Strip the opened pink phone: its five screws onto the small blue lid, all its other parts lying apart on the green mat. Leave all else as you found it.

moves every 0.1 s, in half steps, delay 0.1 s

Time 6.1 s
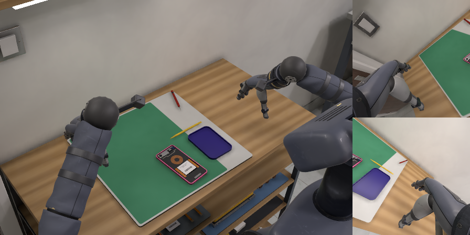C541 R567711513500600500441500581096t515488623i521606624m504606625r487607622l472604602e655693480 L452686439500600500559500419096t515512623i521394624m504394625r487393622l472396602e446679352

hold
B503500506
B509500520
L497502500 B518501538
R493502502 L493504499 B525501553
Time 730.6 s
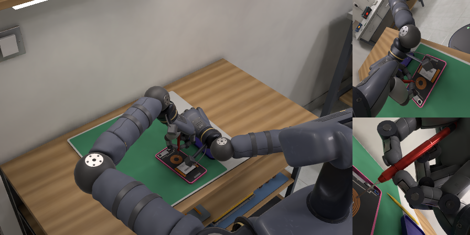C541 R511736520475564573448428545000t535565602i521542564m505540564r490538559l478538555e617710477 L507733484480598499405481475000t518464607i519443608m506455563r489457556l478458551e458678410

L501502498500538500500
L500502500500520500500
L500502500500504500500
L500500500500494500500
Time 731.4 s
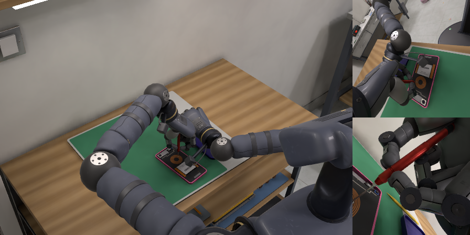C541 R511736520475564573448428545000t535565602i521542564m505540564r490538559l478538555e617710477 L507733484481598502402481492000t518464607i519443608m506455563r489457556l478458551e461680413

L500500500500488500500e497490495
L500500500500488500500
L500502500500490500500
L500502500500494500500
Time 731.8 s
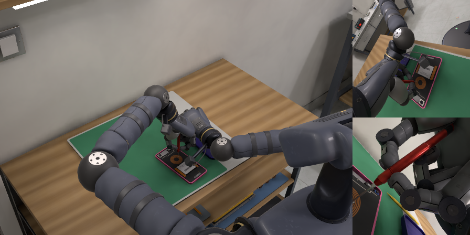C541 R511736520475564573448428545000t535565602i521542564m505540564r490538559l478538555e617710477 L507734484481598500403481482000t518464607i519443608m506455563r489457556l478458551e460678412

hold
hold
hold
L500502500500494500500
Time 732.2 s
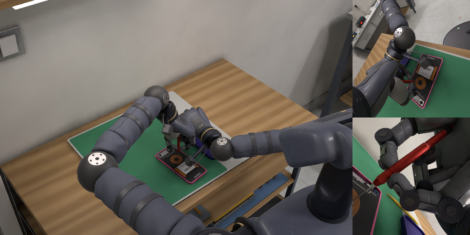C541 R511736520475564573448428545000t535565602i521542564m505540564r490538559l478538555e617710477 L507734484481598500404481481000t518464607i519443608m506455563r489457556l478458551e460678411

L500502500500488500500
L500504500500482500500
L499504502500476500500
L497504500500470500500
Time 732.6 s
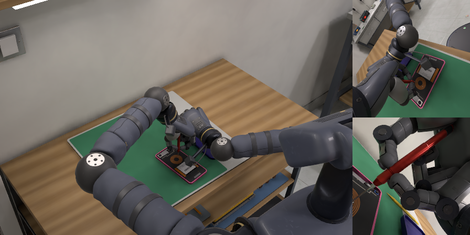C541 R511736520475564573448428545000t535565602i521542564m505540564r490538559l478538555e617710477 L507734484481598498406481471000t518464607i519444608m506455563r489457556l478458551e459678410

L497504500500466500500
L497504500500464500500
L499504502500464500500
L499504502500464500500e493480489
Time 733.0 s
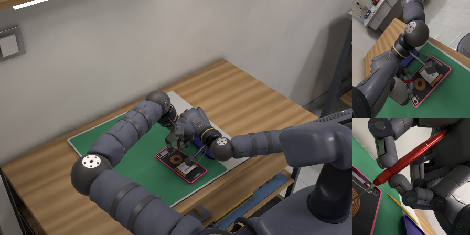C541 R512736520475564573448428545000t535565602i521542564m505540564r490538559l478538555e617710477 L507734484482598493417481448000t518464607i519444608m506455563r489457556l478458551e457677408

L498504499502464501500
L498504499500464500500
L497504500500464500500
L497504500499464502500
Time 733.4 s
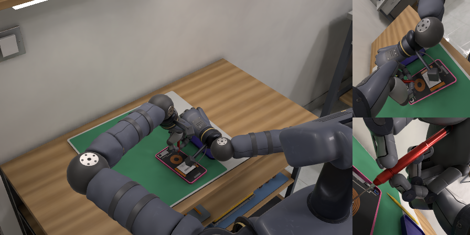C541 R512736520475564573448428545000t535565602i521542564m505540564r490538559l478538555e617710477 L507734484485598489434482428000t518464607i519444608m506455563r489457556l478458551e456673406

L498504499499464502500
L500504500500464500500
L498504499500464500500
L498504499500464500500
